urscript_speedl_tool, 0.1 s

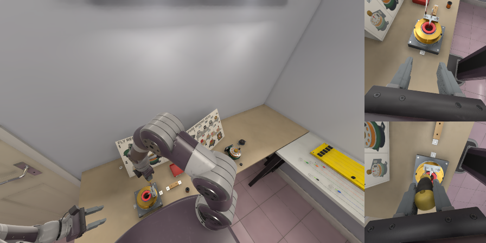R -190 678 279, -1 100 0, 75 1 -66, 32. L -391 732 116, 56 72 42, 56 5 -83, 50. Base. Camera 938, 0 69 73, 100 0 0

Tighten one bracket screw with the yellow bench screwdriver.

speedl(in_tool([0.002, -0.004, 0.019, 0.00, 0.00, 0.00]), a=5) # right
rq_move(254) # right
speedl(in_tool([0.000, 0.000, 0.000, 0.00, 0.00, 0.00]), a=5) # left
rq_move(119) # left
set_base([0.000, 0.000, 0.00])
